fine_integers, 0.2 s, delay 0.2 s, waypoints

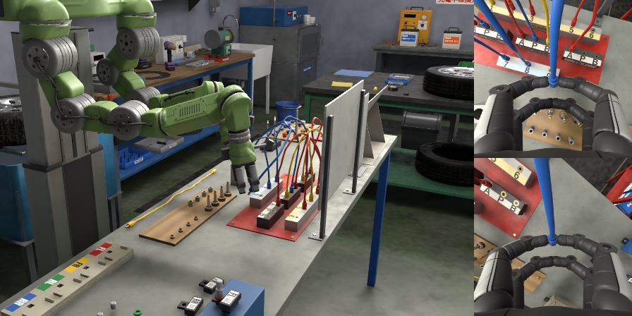R 634 -63 174, 13 9 -99, 60 -80 0, 9, tips 18 -12 131, 18 13 131, -18 5 129, -18 -5 129. L 509 188 157, 45 11 -89, 25 -97 0, 9, tips 19 13 131, 18 -12 131, -18 -5 129, -18 5 129. Base. Camera 1179 -1204 720, -43 84 -34, 89 45 1
63389,-6290,17410,-29280,-9759,-2311,893,1834,-1211,13062,1842,1282,13062,-1842,535,12941,-1842,-464,12917,50859,18823,15665,-29743,-3717,-7303,897,1911,1290,13063,1842,-1207,13112,-1842,-509,12916,-1842,520,12948,0,0,0

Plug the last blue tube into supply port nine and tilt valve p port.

62859,-3618,16194,-29280,-9760,-2323,0,1788,570,11706,1442,-1618,10562,-1842,-2089,10716,-1842,2056,10691,54457,20457,9131,-29988,-2270,-7567,17,1811,-10,12162,1842,793,11712,-1842,1091,11716,-1842,-1080,11748,3,-13,-1
